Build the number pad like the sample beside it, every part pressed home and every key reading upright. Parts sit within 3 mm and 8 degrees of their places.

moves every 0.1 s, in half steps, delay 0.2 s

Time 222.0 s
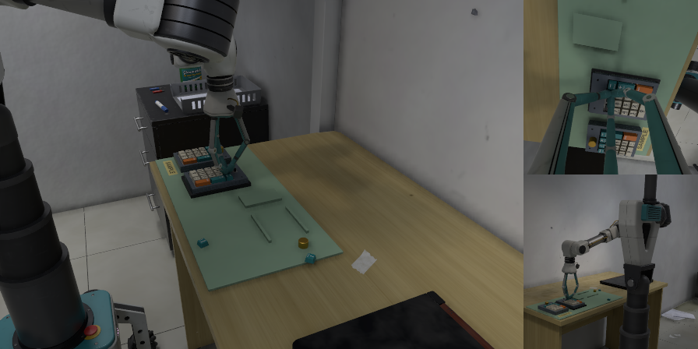C528 R475622486501600500400501498000t500494699i506503699m496503699e477521399

R496542501
hold
hold
R496522499
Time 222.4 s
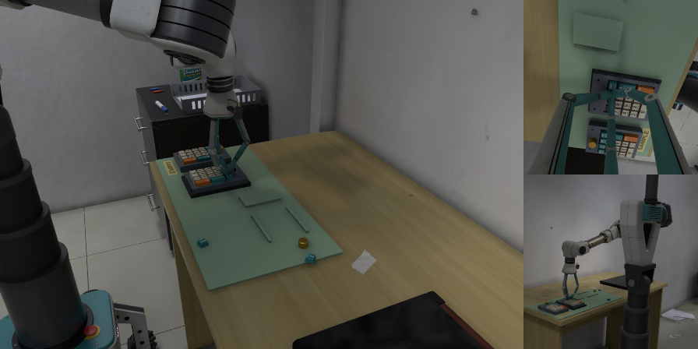C528 R475622486501600500400501498000t500496698i506504698m496504698e476522400

R496502499
R496490499t500499500i497498500m501498500
R498482499t500492500i505503500m493503500
R504478491502502499500t500487500i511507500m488507500
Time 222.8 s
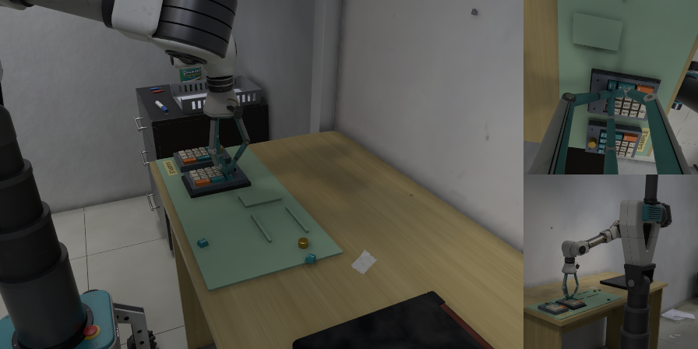C528 R475622486501600499400501498000t500495699i506503699m496503699e476522400

R510480477502504499500t500488501m489507501
R526484450500508500500i507504501m493504501
R542488425500512500500e492478425
R556488400500516500500
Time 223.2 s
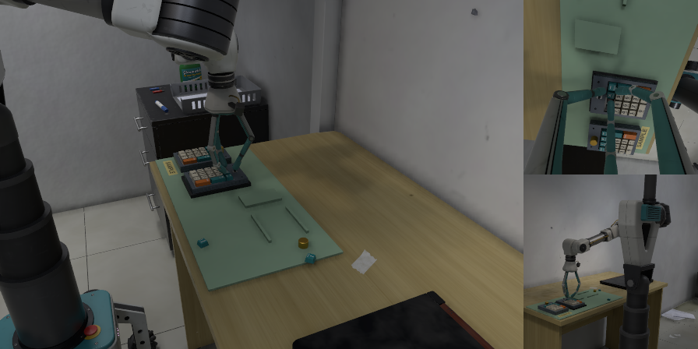C528 R477619484500600500400500499024t500481700i516509699m485509699e477520397

R564492383500518500500
R570494376500520500500
R572496375500520500500
R572498375500520500500
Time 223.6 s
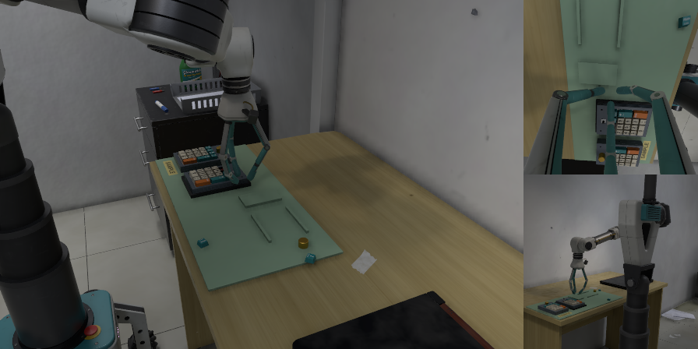C528 R487618466500600500400500509027t500480700i517510700m483510700e475516382

R572498375500518500500e465482416
R572498375498518501500e465478424
R572498375500520500500e465480431
R570498376500520500500e467484440
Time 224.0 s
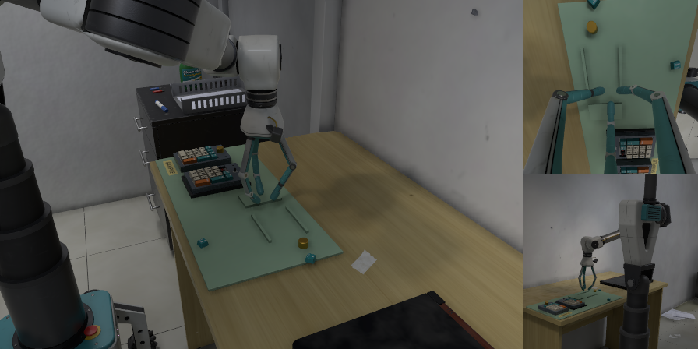C528 R500618444500600501402500520027t500480700i517510700m483510700e469514365

R570500376500520500500
R565506387499518498500
R558514400498516499500
R542522425498512499500
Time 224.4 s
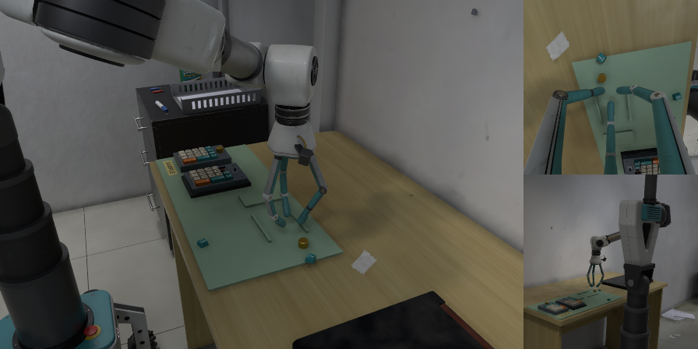C528 R513618422499600501405499532027t500480700i517510700m483510700e463510354

R528524451498508501500
R512522476500504500500
R504516491
hold
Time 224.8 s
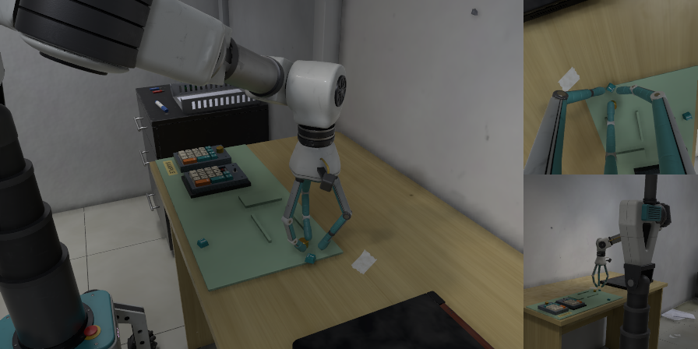C528 R520622409499600501408499539027t500480700i517510700m483510700e460511350

hold
hold
hold
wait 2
R496496501
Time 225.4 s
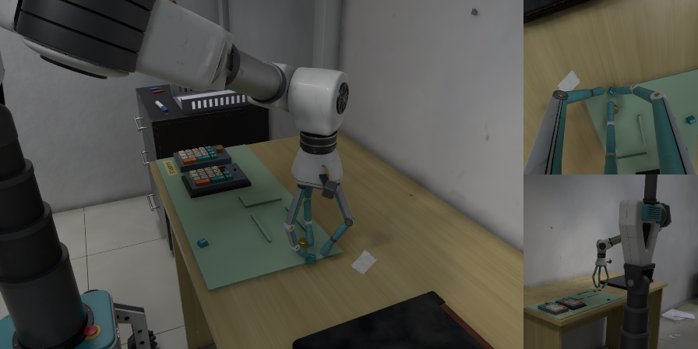C528 R521624409500600501408499539027t500480700i517510700m483510700e460512351

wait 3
R500504500498502499500
R499512498498504499500
R499518498
R499518498
R498512501
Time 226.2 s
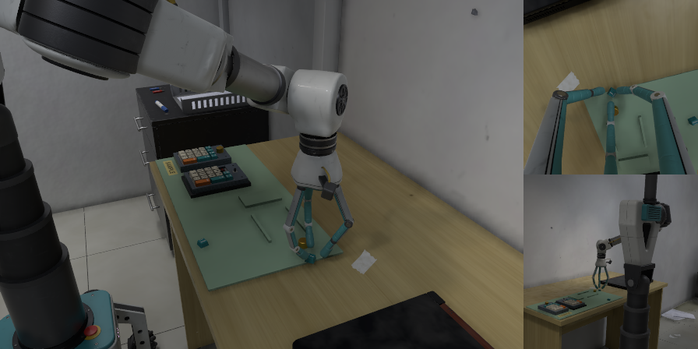C528 R521625408500600500408500540027t500480700i517510700m483510700e460512351

R498508501t500504500i497499500m503498500
Rt500506500i495497500m505497500
Rt500506500
Rt500506500i495497500m505497500
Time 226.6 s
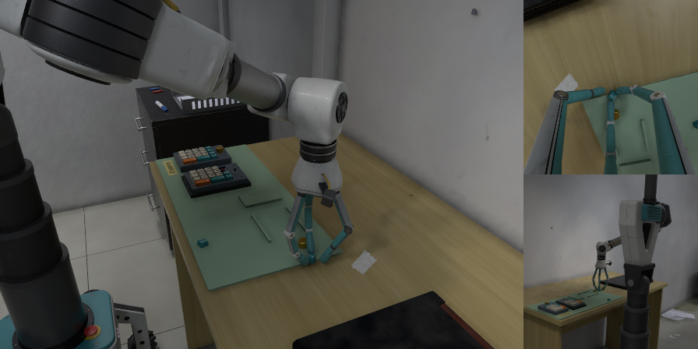C528 R521628408500600500409500540023t500483700i516509700m485509700e461514352

Rt500501499i498499499m502499499
Rt500504498i494497497m506497497
Rm506498498
Rt500502499
